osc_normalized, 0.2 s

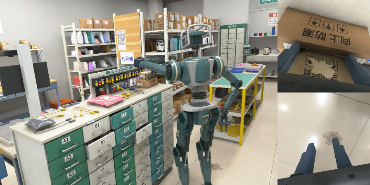R 92 -379 584, -1 -1 -100, 44 90 -1, 34. L 490 214 1148, 43 33 -84, -61 79 0, 90. Base. Camera -1477 1000 1515, 92 -30 -24, -32 -95 -6

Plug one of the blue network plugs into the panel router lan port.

[0.000, 0.000, 0.000, 0.000, 0.000, 0.000, 0.39, -0.001, -0.001, -0.012, 0.005, 0.002, 0.000, -0.64, 0.000, 0.000, 0.000]
